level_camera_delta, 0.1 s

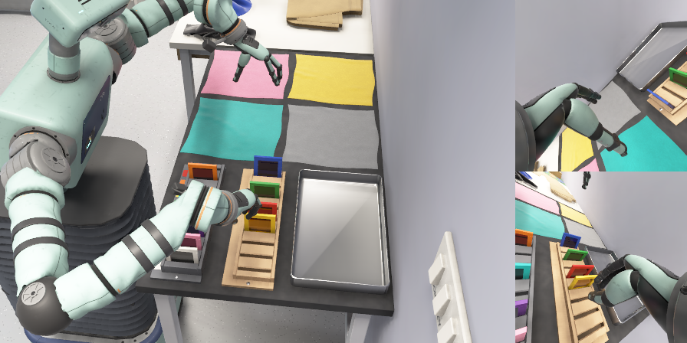R -38 837 731, -4 96 26, 80 -13 59, 16, tips 12 25 105, 18 54 105, 3 54 105. L -5 740 1079, 0 100 0, -99 0 11, 81, tips 13 10 103, 18 -89 104, 3 -90 105. Base. Camera 973, 0 70 72, 100 0 0

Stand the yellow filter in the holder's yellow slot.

R507502507495487499499t500500500i501500500m500500500 L500500500 B500500500
